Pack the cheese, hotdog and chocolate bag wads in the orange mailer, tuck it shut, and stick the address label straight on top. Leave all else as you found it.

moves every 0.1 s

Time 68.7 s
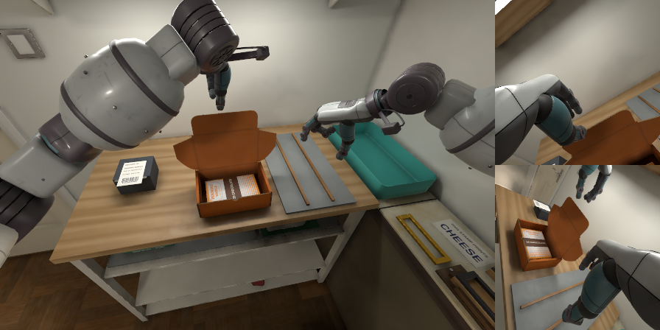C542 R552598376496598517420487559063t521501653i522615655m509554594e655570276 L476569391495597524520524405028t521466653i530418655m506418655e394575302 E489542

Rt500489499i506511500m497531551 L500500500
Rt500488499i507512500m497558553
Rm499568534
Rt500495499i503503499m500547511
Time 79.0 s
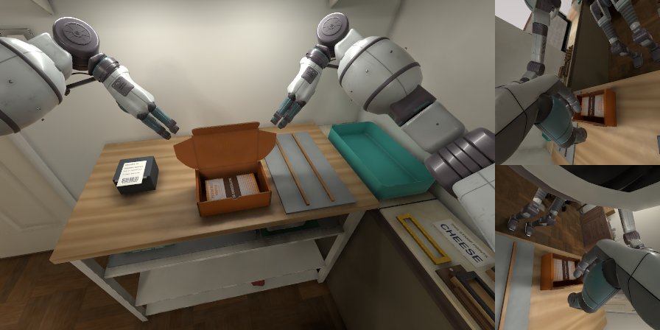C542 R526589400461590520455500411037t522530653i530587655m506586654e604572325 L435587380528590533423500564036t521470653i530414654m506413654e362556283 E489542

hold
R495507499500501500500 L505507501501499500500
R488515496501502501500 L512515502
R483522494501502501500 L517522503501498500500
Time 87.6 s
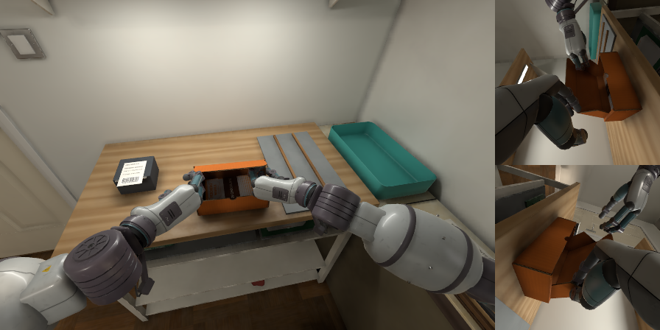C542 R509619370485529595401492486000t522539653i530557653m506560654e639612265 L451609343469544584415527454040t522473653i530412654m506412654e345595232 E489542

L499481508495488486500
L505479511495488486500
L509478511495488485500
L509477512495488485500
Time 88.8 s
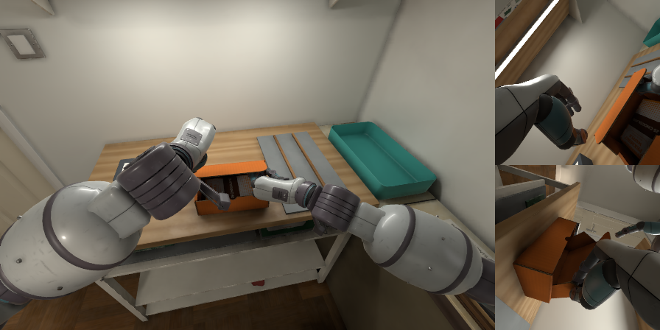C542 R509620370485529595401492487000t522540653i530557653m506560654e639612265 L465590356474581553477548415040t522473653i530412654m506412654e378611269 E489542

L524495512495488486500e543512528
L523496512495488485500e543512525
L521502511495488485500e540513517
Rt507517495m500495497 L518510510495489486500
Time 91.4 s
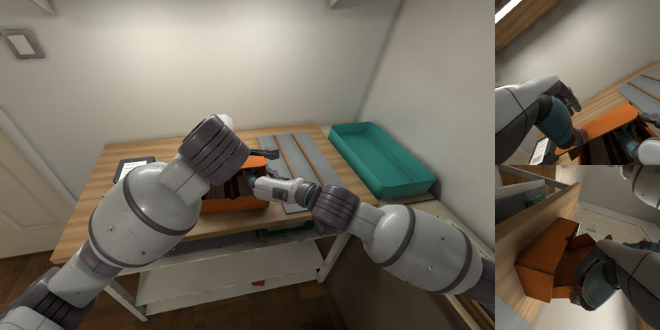C542 R509620370485529595401492487020t521536653i530576654m506577654e639612265 L480595362492593537518538409040t522472653i530412654m506412654e404622279 E489542

Rt500503500
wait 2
Rt500502500
hold
Rt500503500
hold
R503498493 Lt499500501
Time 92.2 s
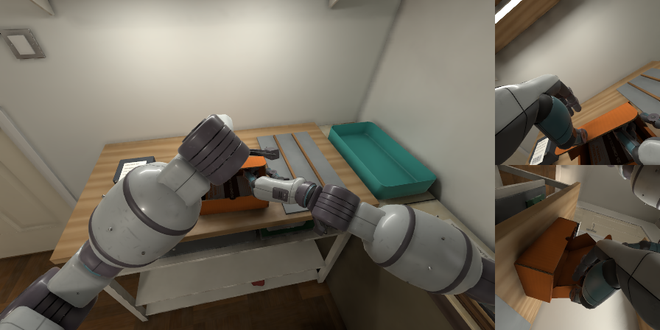C542 R509620370485529595401492487017t521539653i530576654m506577654e639612265 L480595362492593537518538409040t522472653i530412654m506412654e404622279 E489542

R508494482
R515491475499500500500t500501500i500497500m500497500
R520491476497500500500t500499500i500496500m500496500
R523492485492498500500t500499500i500496500m500496500
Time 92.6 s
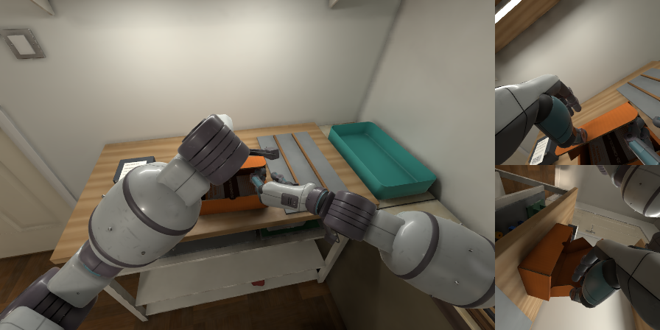C542 R513618363485530594401492487014t521540653i530575654m506575654e646607258 L480595362492593537518538409040t521472654i530412654m506412654e404622279 E489542

R526494496486497500500i500496500m500496500
R527495505483496500500i500496500m500496500 Lt500500499
R526496508483497501500i500496500m500496500e524434514
R524496509484497501500i500495500m500496500e516447510
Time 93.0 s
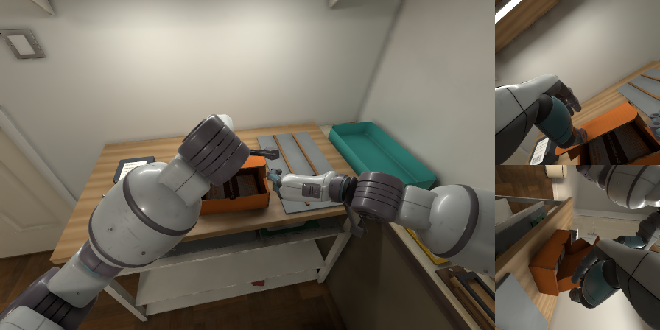C542 R523616361481547586402489485010t521540653i530570655m506570654e657581263 L480595362492593537518538409039t521472653i530412654m506412654e404622279 E489542

R520497511485497501500i500495500m500496500e509462509 Lt501501500
R515497514486497500500t500502500i500499500m500501500
R510499519485497500500t501509498i500497498m500499499 Lt500501500
R503500527483497501500t500503500i500499500m500498500e488508522
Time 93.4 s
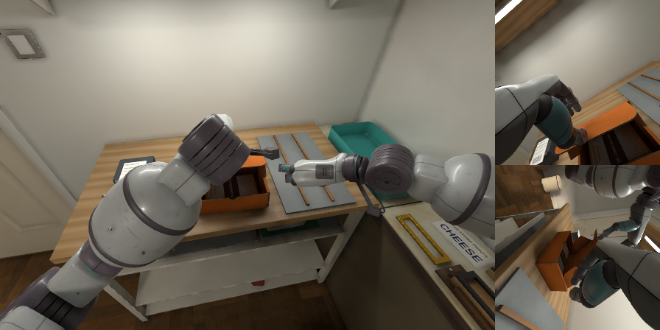C542 R532615366478566572403485484004t522542653i530565654m506568654e659569268 L480594362492593537518538409039t522472653i530412654m506412654e404622279 E489542

R497501533481496501500t500505500
R492502537480496501500
R490501539481496501500t500504500
R489502539481496501500t500504500
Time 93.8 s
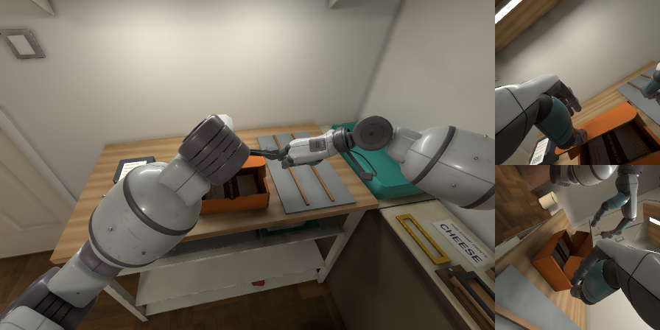C542 R529616378473580553404479483000t522546653i530565655m506565654e648580282 L480595362492593537518538409040t521472653i530412654m506412654e404622279 E489542

R490502539481497500500t500504500
R490503540481497500500t500501500i500499500
R489503540481497500500t500507498i500494498m500497499e455507545
R489504539481497500500t501513495i499490496m500495498e453502545
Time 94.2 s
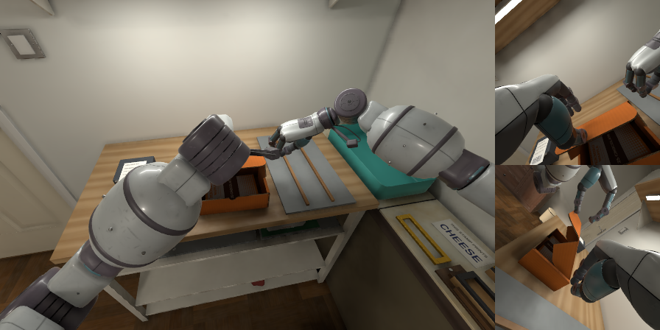C542 R525618395469592524405472485000t522549653i530564655m506564654e630587300 L480595362492593537519538409040t521472653i530412654m506412654e404622279 E489542

R486505536482497500500t501515495i499489496e451500542
R480508530484497500500t501506498i499495498m500499500
R471513520487498500500t501500500i500499499m500502501
R460518506491499499500
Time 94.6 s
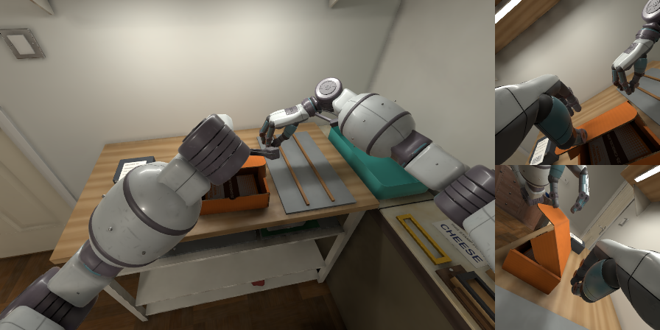C542 R516621406467594500407467487000t521550653i530564655m506562653e609587316 L480595362492593537519538409040t521472653i530412654m506412654e404622279 E489542

R453522496494499499500
R451523492495499499500t500501499e470510510
R452523492495500500500i500498500e471509509
R454522492496500500500e471510507
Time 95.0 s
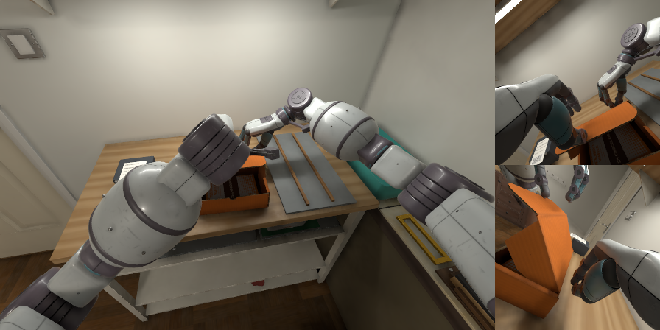C542 R496630404468594490406467489000t521549652i530565654m506563654e595591322 L480595362492593537519538409040t521472653i530412654m506412654e404622279 E489542

R460520492497499500500e474511505
R468518491t501502500i500498499e481510502
R475515491e488509500
R479512492500501501500e491508499
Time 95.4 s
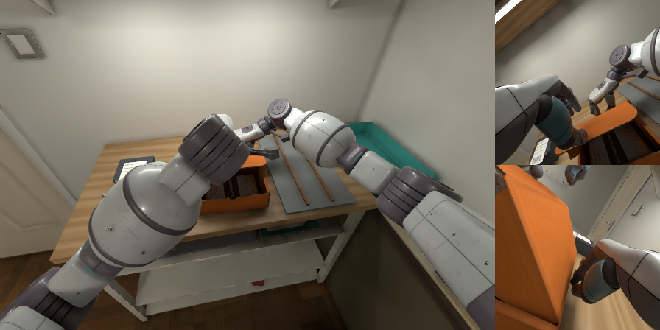C542 R482638400468594487406467489000t521549653i530564654m506563654e586595323 L480594362492593537519538409040t521472653i530412654m506412654e404622279 E489542

R485510493t501503500i500498499
hold
hold
R500500500
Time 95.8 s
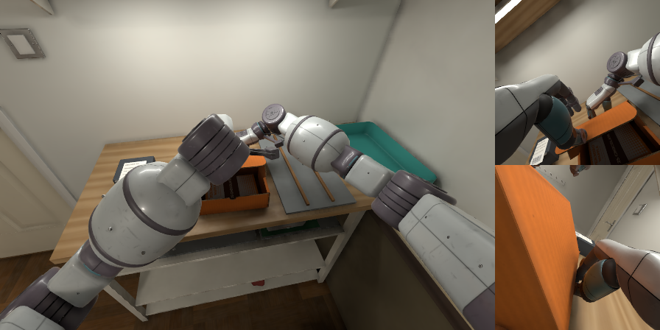C542 R478640398467594487407466490000t521550653i530565654m506563654e585597322 L480595362492593537518538409040t521472653i530412654m506412654e404622279 E489542

Rt501502499
L499503499500501500500t500500501
R500500499 L498510498500504500500
L497516498500505500500
